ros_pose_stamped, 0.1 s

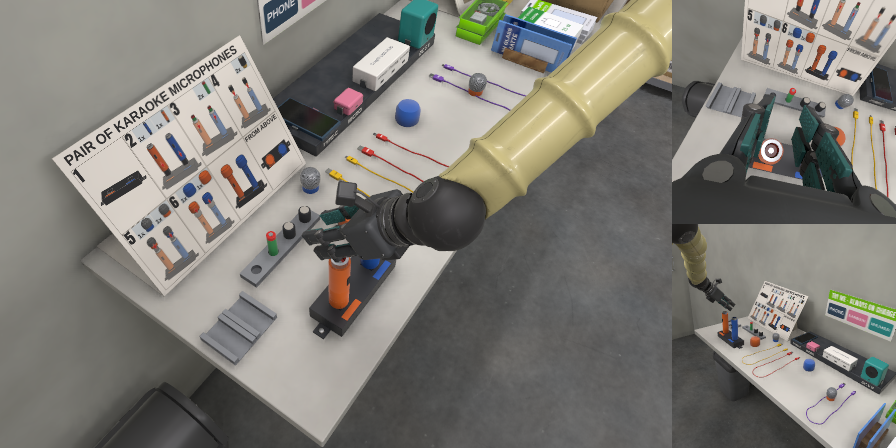R 771 135 205, 69 17 -70, 23 -97 -1, 34. Base. Camera 426 439 815, 45 -42 -79, -67 -74 1
pose: {position: {x: 0.7712, y: 0.1346, z: 0.2055}, orientation: {x: -0.917, y: -0.105, z: -0.381, w: 0.047}}
gripper: {position: 0.0342}
base: {forward: 0.0000, left: 0.0000, turn_left: 0.000}

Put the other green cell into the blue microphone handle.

pose: {position: {x: 0.8147, y: 0.1382, z: 0.1845}, orientation: {x: -0.914, y: -0.119, z: -0.384, w: 0.053}}
